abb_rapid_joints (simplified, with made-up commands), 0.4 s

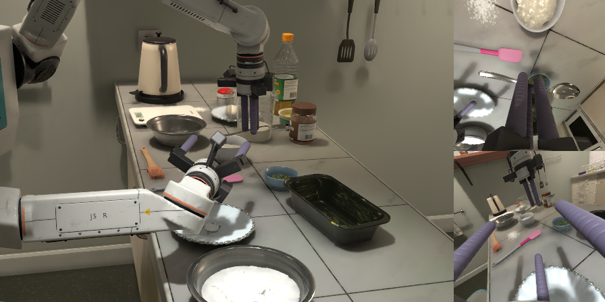R joints 72 13 106 59 138 73 -141, 669 182 135, -26 96 0, 84 23 50, 116. L joints 140 -14 -35 90 54 -71 -32, 643 391 136, 5 6 -100, 25 97 7, 15. Torso joints 651. Camera 1198 -783 578, -44 82 -36, 88 48 4
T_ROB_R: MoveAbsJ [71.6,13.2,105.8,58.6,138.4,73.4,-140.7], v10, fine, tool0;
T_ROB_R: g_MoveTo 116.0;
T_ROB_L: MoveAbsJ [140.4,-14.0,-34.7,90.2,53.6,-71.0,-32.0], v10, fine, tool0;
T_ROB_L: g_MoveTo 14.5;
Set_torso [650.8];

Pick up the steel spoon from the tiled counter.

T_ROB_R: MoveAbsJ [71.5,13.2,105.8,58.5,138.4,73.4,-140.7], v10, fine, tool0;
T_ROB_L: MoveAbsJ [152.7,-12.8,-18.4,95.6,39.7,-68.9,-29.3], v300, fine, tool0;
T_ROB_L: g_MoveTo 11.8;
